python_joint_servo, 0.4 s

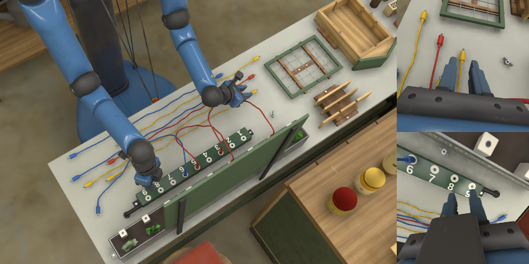R joints -4 23 83 0 -95 -32, 614 -178 116, 19 1 -98, 58 -80 11, 26. L joints -9 9 79 -49 -96 -83, 485 319 57, 0 76 -64, 100 0 0, 26. Torso joints 756. Base. Camera 997 -348 1620, -28 25 -93, 56 83 6
right.servo_j([-0.072, 0.405, 1.452, -0.006, -1.662, -0.566])
right.gripper.move(0.026)
left.servo_j([-0.164, 0.158, 1.380, -0.862, -1.672, -1.441])
left.gripper.move(0.026)
torso.move(0.756)
base.move(0.000, 0.000, 0.000)

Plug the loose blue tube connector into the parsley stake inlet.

right.servo_j([-0.034, 0.442, 1.415, -0.066, -1.782, -0.886])
